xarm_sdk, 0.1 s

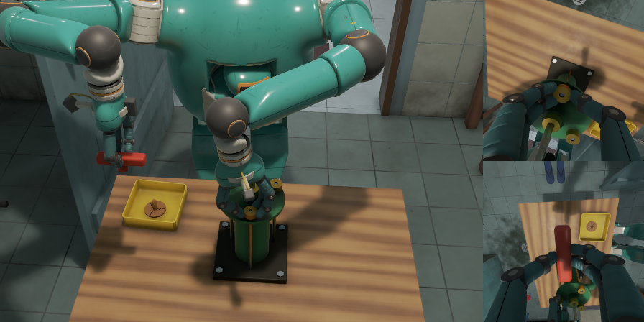R 504 -238 302, 0 1 -100, -100 10 0, 15, tips 0 -16 143, 12 17 145, -12 17 145. L 556 3 201, -3 16 -99, 16 -97 -16, 16, tips 0 16 144, 12 -18 146, -12 -15 146. Base. Camera 1347 -27 1049, -74 1 -67, 3 100 -1
right.set_servo_cartesian([504.2, -238.1, 301.8, 179.9, 0.4, -95.7])
right.set_gripper_position(103)
right.move_thumb(0.0, -15.8, 143.4)
right.move_index(11.5, 16.6, 145.1)
right.move_middle(-11.5, 16.6, 145.4)
left.set_servo_cartesian([556.0, 3.2, 200.7, -170.7, 0.3, 9.5])
left.set_gripper_position(106)
left.move_thumb(0.0, 16.5, 143.9)
left.move_index(11.5, -17.6, 146.2)
left.move_middle(-11.5, -15.1, 145.9)
base.move(0.0, 0.0, 0.0)

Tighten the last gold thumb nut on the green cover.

right.set_servo_cartesian([504.5, -238.1, 302.2, 179.9, 0.4, -95.7])
right.set_gripper_position(4)
right.move_thumb(0.0, 18.8, 123.0)
right.move_index(11.5, -15.9, 126.5)
right.move_middle(-11.5, -16.9, 126.4)
left.set_servo_cartesian([555.9, 4.2, 200.7, -170.7, 0.3, -20.5])
left.set_gripper_position(7)
left.move_thumb(0.0, -4.7, 133.9)
left.move_index(11.5, 2.4, 138.2)
left.move_middle(-11.5, 1.9, 138.8)
base.move(0.2, 0.0, 0.0)
